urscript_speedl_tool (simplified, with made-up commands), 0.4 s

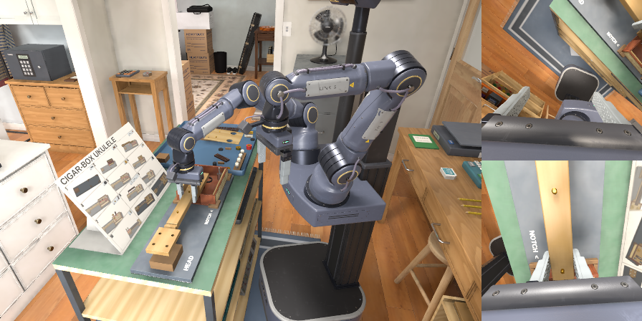R -192 660 864, 0 100 0, -98 0 20, 35. L 79 454 722, 0 100 0, -43 0 91, 110. Base. Camera 1606, -1 51 86, 100 2 0

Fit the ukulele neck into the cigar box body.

right: speedl(in_tool([0.000, 0.001, 0.022, 0.00, 0.00, 0.00]), a=5)
right: rq_move(255)
left: speedl(in_tool([0.000, 0.000, 0.000, 0.00, 0.00, 0.00]), a=5)
left: rq_move(0)
set_base([0.000, 0.000, 0.000])
